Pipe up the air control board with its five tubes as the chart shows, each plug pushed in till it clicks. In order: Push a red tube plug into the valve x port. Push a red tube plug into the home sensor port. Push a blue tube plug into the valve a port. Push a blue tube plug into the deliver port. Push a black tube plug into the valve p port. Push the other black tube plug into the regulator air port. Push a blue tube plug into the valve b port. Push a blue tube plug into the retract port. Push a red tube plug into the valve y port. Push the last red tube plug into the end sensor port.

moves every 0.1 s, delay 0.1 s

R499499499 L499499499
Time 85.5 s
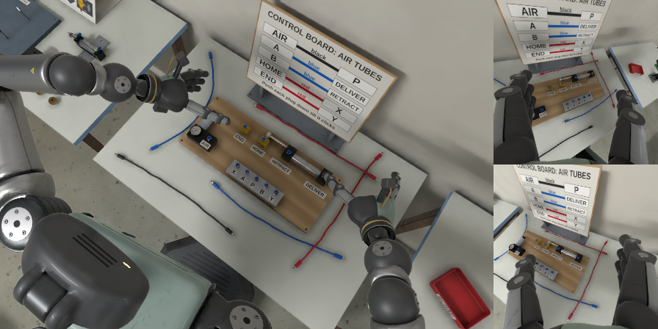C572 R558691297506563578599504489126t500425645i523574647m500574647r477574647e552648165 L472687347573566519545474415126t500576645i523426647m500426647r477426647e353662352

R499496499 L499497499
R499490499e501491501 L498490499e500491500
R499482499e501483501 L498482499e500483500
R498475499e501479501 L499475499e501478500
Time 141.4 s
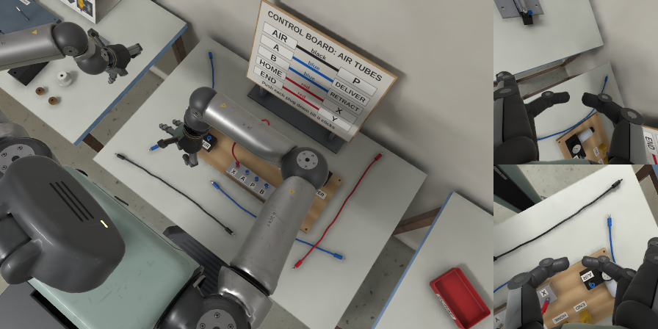C572 R432753339463592489452491587017t500482629i523603629m500516631r477602629e513671300 L391733411507582557585465540017t500518629i523405635m500484631r477405635e314661357

B481549503
B483545502
R505499497 B486535501
B491523501
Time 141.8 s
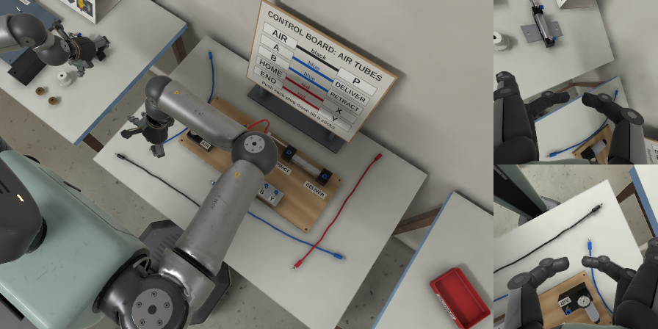C572 R412753345464593489451491587017t500482629i523603629m500516631r477602629e493671306 L370733417508582556584464541017t500518629i523405635m500484631r477405635e294661363

B496510501
hold
hold
hold
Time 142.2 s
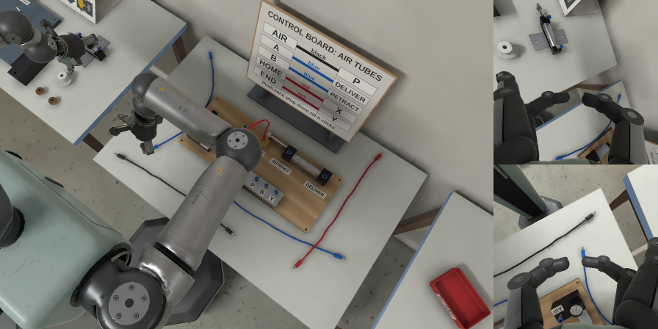C572 R409753345463592489451491587017t500482629i523603629m500516631r477602629e491671307 L367733417507582557584465541017t500518629i523405635m500484631r477405635e291662364

hold
hold
hold
hold
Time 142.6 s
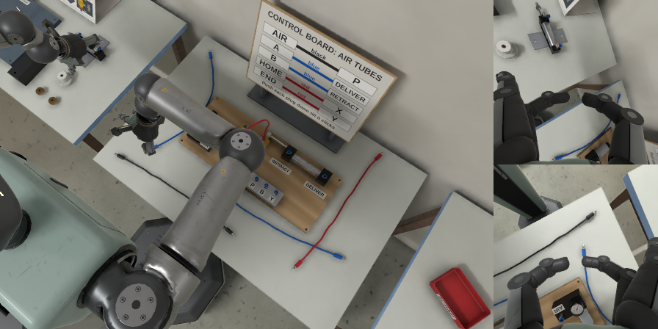C572 R408753346464592489451491587017t500482629i523603629m500516631r477602629e490671307 L366733418507582557584465541017t500518629i523405635m500484631r477405635e290661363

hold
hold
R502505502
R502512507
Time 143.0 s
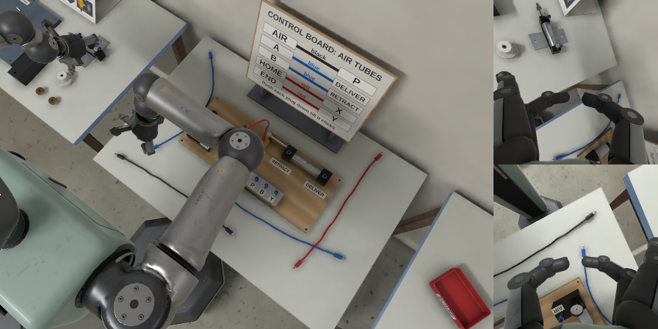C572 R409753346463592489451491587017t500482629i523603629m500516631r477602629e490672307 L367733417507582557584465541017t500518629i523405635m500484631r477405635e291661363

R503522512
R506529517
R507532519500501500500
R507533518
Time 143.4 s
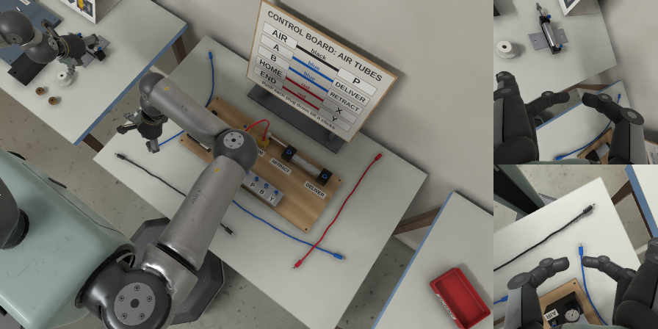C572 R411766353463592488451492587017t500482629i523603629m500516631r477602629e485677309 L366733418507582557584465541017t500518629i523405635m500484631r477405635e291661363

R503534512501501500500
R498534505
R496529500
R497520498
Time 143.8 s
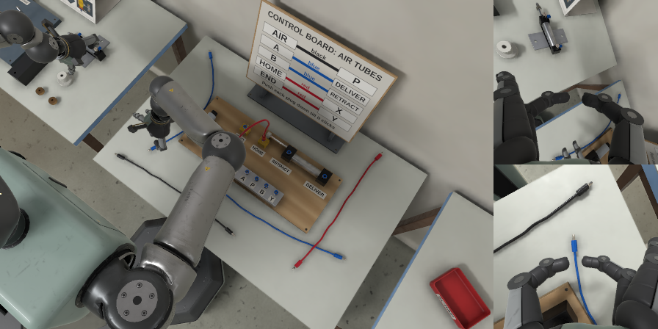C572 R411779357463592489452491587017t500482629i523603629m500516631r477602629e479684310 L367733418507582557584465541017t500518629i523405635m500484631r477405635e291661363

R498511497
hold
hold
R501499499
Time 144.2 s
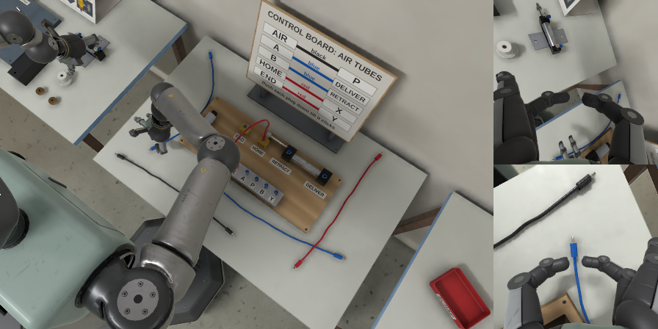C572 R410783357463592489452491587017t500482629i523603629m500516631r477602629e478686310 L367733418507582557584465541017t500518629i523405635m500484631r477405635e291661363

hold
hold
hold
R496507497
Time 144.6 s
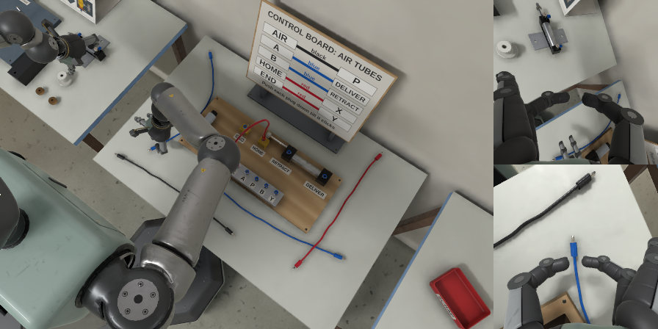C572 R410783357463592489452491587017t500482629i523603629m500516631r477602629e478686310 L367733418507582557584465541017t500518629i523405635m500484631r477405635e291661363

R494515496500499500500e487505504
R494518497
R496515498
R497512497
